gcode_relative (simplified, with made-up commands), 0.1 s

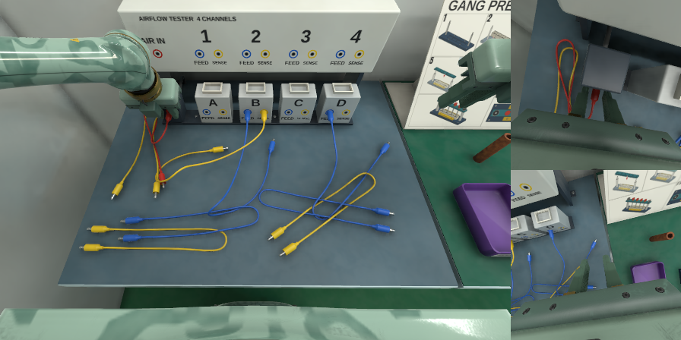R 472 -344 212, 35 0 -94, 0 -100 0, 26. L 587 220 60, 34 0 -94, 1 -100 0, 26. Base. Head 0 59. Camera 155 0 505, 51 0 -86, 0 -100 0

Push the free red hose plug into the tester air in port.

T2 G91 G1 X-6.1 Y-0.1 Z8.2
